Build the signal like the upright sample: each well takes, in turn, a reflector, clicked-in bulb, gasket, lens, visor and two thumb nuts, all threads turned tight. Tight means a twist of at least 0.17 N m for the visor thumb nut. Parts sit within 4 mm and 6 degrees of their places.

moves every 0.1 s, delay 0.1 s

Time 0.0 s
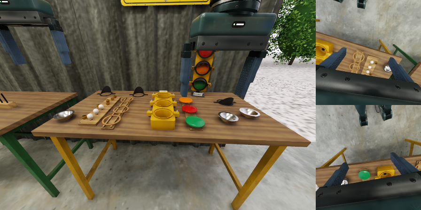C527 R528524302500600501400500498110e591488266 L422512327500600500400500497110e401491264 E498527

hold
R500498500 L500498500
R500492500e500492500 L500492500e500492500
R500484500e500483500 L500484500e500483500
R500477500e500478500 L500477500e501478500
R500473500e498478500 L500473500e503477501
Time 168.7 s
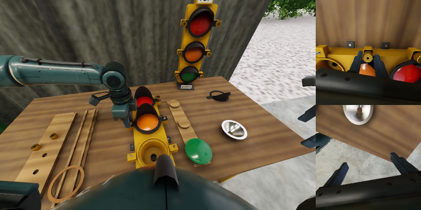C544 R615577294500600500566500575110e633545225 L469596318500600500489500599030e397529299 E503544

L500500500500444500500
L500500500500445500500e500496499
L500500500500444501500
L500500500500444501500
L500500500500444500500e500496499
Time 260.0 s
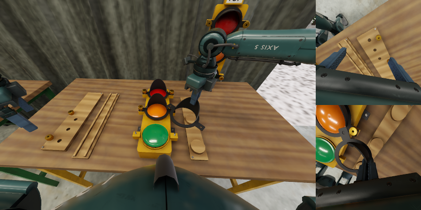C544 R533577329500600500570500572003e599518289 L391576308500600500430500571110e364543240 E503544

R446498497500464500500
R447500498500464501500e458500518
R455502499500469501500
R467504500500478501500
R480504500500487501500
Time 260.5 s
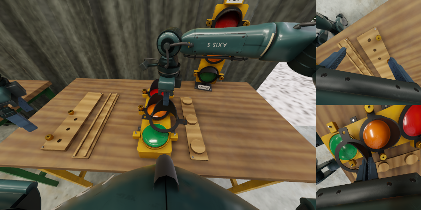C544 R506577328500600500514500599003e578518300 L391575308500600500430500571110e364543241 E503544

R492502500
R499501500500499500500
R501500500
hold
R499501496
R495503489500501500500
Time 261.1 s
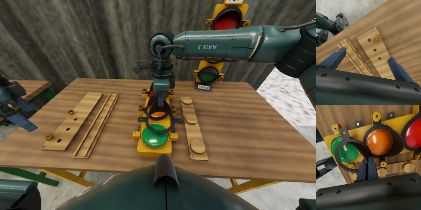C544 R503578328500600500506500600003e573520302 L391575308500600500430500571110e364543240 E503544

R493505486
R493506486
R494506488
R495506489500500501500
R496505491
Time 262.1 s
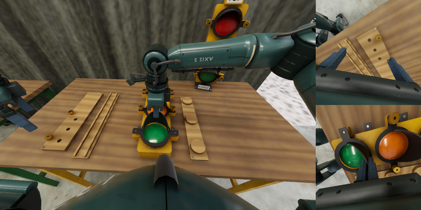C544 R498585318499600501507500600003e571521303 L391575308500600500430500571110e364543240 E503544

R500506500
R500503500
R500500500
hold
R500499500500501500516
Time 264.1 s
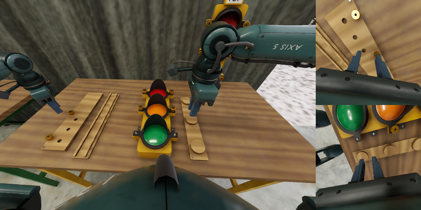C544 R532572311498600501507499600019e603518286 L384595337500600500430500572037e368540263 E503544

R553499489 L495519520
R553499489e532512459 L497511511
R553500490e529511456 L499505504
R552501490500500499500e525515457
R552501490
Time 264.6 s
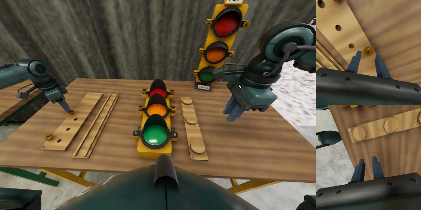C544 R561571305499600501507500600019e623525263 L382603347500600500430500572037e372541272 E503544

R553502489
R553502489
R552503490
R553503490
R552504490
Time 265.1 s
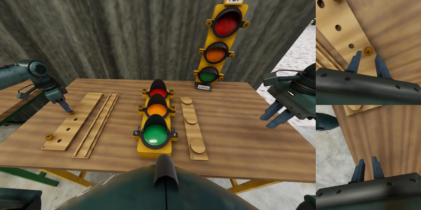C544 R589573299499600501507499600019e632536239 L382604347499600500430499572037e372541272 E503544

R551506490500500499500
R543508492
R532509494
R518506497
R507503499500500499500
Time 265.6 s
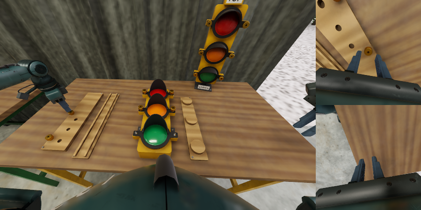C544 R613576293499600500507500600019e633543224 L382604347499600500430499572037e372541272 E503544

hold
hold
hold
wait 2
R499500501
hold
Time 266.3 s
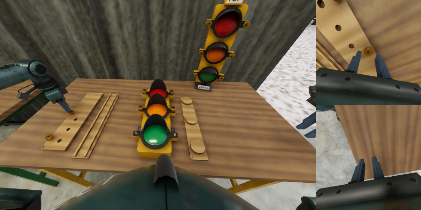C544 R615577293500600500507500600019e633544223 L382604347499600500430499572037e372541272 E503544

hold
L500501500
L500506500
L500511500500500499500
L500514500
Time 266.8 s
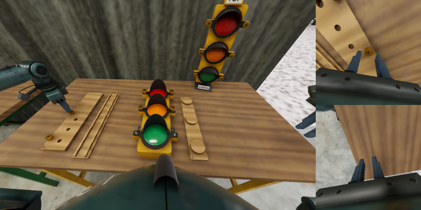C544 R615577293500600500507500600019e633543224 L382605347499600500430500572037e372542272 E503544

L500513500
L500511500
L500509500
hold
hold
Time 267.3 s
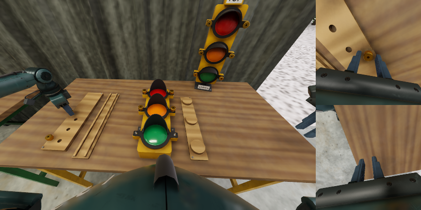C544 R615577293500600500507500600019e633543224 L382611347500600500430500572037e373543273 E503544

L499500500500500500463
hold
hold
hold
hold
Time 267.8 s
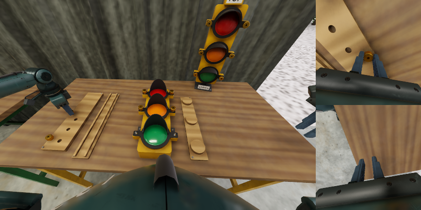C544 R615577293500600500507500600019e633543224 L381611347500600500430500572024e373543273 E503544

hold
Re500501500 L503489499500498500500e499493498
L509478497500495500500
L523471491500488500500
L537471485499481500500
L545475481499476500500
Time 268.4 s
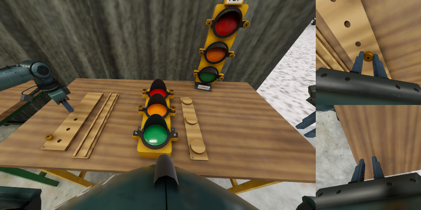C544 R615577293500600500507500600019e633544224 L389602344500600501421500562024e372541271 E503544

L548480481499473500500
L550484480499472500500
L552486480499472500500
L551488479499472499500e505492509
L552489479500472499500e507490512
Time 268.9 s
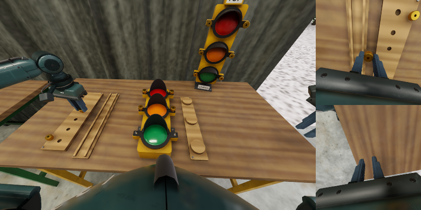C544 R615577293500600500507500600019e633544224 L415592333499600500401499516024e372538271 E503544

L552490479500471500500
L553492479499471500500
L552492480499471500500
L551494480499471500500
L551495480500471499500e523487527
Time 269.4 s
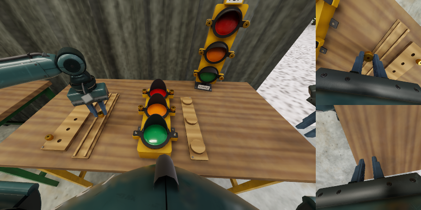C544 R615577293500600500507500600019e633544224 L443587322499600500407499464024e378534281 E503544

L552495479500471499500
L551497479500471500500
R500500500 L549500481500472500500
L540503485500477500500
L527505489500484499500
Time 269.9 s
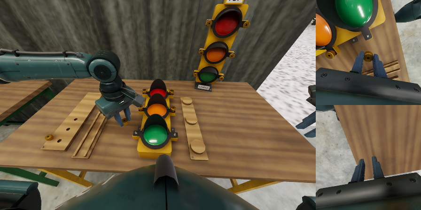C544 R615577293500600500507500600019e633544224 L470586311499600501437500423024e394527296 E503544

L514504494500492499500
hold
hold
hold
hold
L503509498
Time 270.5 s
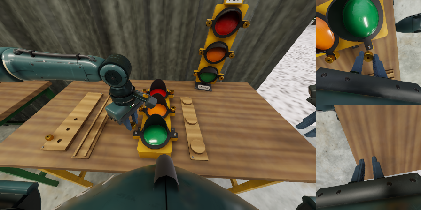C544 R615577293500600500507500600019e633544224 L475587308500600501445501417024e400527301 E503544

L506517496
L505517497
L502512499
hold
L500503501500499500500
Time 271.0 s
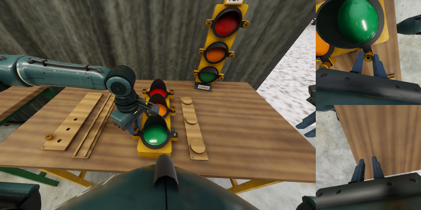C544 R615577293500600500507500600019e633544224 L477594307500600500445500417024e402530303 E503544

hold
hold
L500502501
L500504501500504500500e501498500
L500504502500523500500
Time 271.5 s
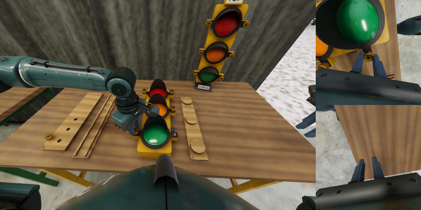C544 R615577293500600500507500600019e633544224 L477595307500600500445500417024e402530303 E503544

L499502502501544500500
L499502502501554500500
L500502502500557500500e500502501
L500502502500557499500
L500502502501557499500
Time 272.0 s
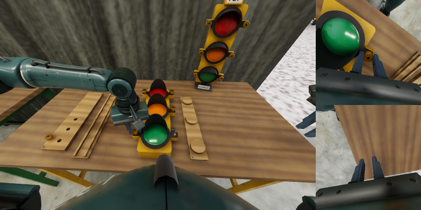C544 R615577293500600501507499600019e633544224 L477595307500600500401500486024e403531303 E503544

L500502502501556499500e500503500
L500502502500557499500
L500502502500557499500
L501502502500557499500e499502500
L501502502500556499500
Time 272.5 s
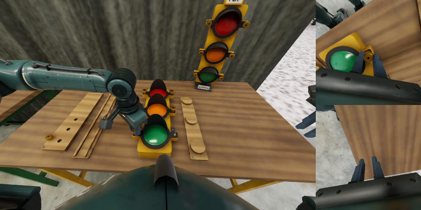C544 R615577293500600500507500600019e633544224 L477595307500600500438500579024e402533303 E503544

L501502502500556499500
L501502502500557499500
L501501502500557499500e499502500
L501501502500557499500
L501501501500556499500
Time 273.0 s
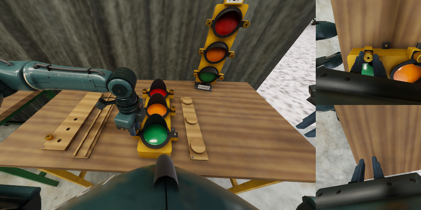C544 R615577293500600500507500600019e633543224 L477595307499600500536500593024e402534303 E503544

L501501501500556499500e499502500
L501501501500556499500
L501501501500556499500
L500501501500557499500e498502499
L500501501500557499500
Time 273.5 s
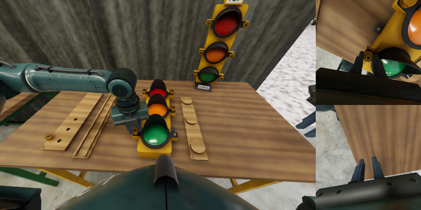C544 R615577293500600500507500600019e633543224 L477595307500600500599500516024e402535303 E503544

L500501501500557499500
L500501501500557499500e500502500
L500501501500556499500
L500501501500556499500
L500501501500552499500e498500499
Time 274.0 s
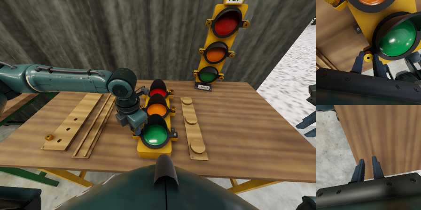C544 R615577293500600500507500600019e633544224 L477595307500600500564500423024e402536304 E503544

L499501501500533499500
L499501501500513500500
hold
hold
L499501501500499500510
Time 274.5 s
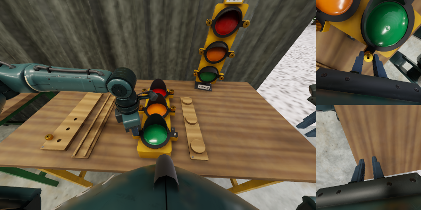C544 R615576293500600500507500600019e633543224 L477595307500600500528500404023e402536303 E503544

L499501501500495500506
L499501501500476500500
L500500500500456500500
L501500500500446500500
L500500500500444500500e501497500
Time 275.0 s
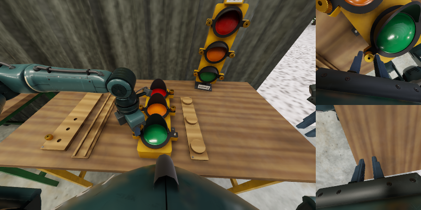C544 R615576293500600500507500600019e633543224 L477595307500600501567500426029e402536303 E503544

L500500500499445500500
L500500500499444500500
L500500500500444501500
L500500500500444501500e501494500
L500500499500444501500
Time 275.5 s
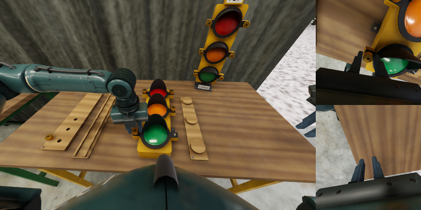C544 R615577293500600500507500600019e633544224 L477596307500600500598500520029e402536303 E503544

L500500500500443501500
L500500500500444500500
L500500500500444500500
L500500500500444500500e501497500
L500500500500444501500
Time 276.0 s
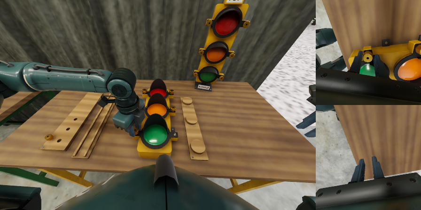C544 R615577293500600500507500600019e633544224 L477596307500600500531500595029e402534303 E503544

L500500500500445500500
L500501500500444500500e499496499
L500500500500443500500
L500499500500444501500
L500500500500444500500
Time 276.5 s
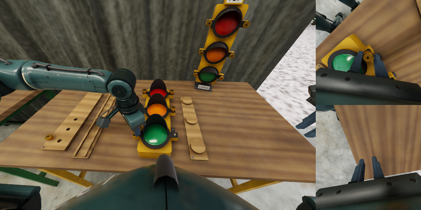C544 R615577293500600500507500600019e633544224 L477596307500600500433500574029e402533303 E503544

L500500500500444500500e501498500
L500500500499445500500
L500500500500445500500e500495499
L500500500500444500500
L500500500500447500500
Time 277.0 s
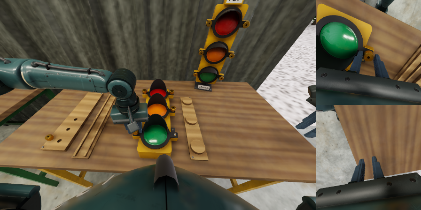C544 R615577293500600500507500600019e633543224 L477596307500600501402500480029e402531303 E503544

L500500500500467500500
L500500500500488500500
hold
L500500500500500500470
hold
